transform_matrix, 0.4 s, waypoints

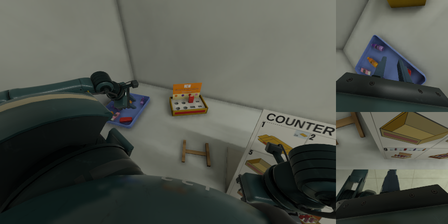R 269 -68 91, -1 0 -100, 54 -84 0, 0. L 307 492 90, 52 16 -84, -57 -68 -47, 31. Base. Head 42 44. Camera 90 55 462, 54 48 -69, 67 -74 0
right matrix: 0.844 0.537 -0.005 0.269 0.537 -0.844 -0.002 -0.068 -0.006 -0.001 -1.000 0.091; gripper: 0.000
left matrix: 0.642 -0.567 0.516 0.307 -0.721 -0.675 0.155 0.492 0.260 -0.471 -0.843 0.090; gripper: 0.031
base: 0.000 0.000 0.000
head: 0.731 0.761

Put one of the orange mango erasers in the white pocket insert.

right matrix: 0.844 0.537 -0.005 0.269 0.537 -0.844 -0.003 -0.068 -0.006 0.000 -1.000 0.091
left matrix: 0.859 -0.105 0.501 0.213 -0.194 -0.973 0.128 0.569 0.474 -0.207 -0.856 0.078
head: 0.729 0.762
